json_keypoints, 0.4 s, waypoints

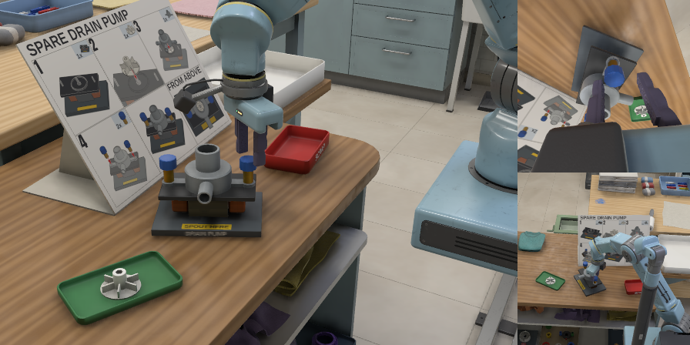R 419 364 122, 1 -1 -100, -87 48 -2, 40. Camera -48 1151 547, 43 -78 -46, -87 -49 1
{"arm": {"points": [417.7, 364.6, 241.7, 445.4, 349.1, 122.2, 393.0, 378.2, 121.3]}}

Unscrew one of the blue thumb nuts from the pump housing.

{"arm": {"points": [415.0, 366.2, 225.5, 425.3, 360.4, 105.7, 407.8, 370.1, 105.3]}}
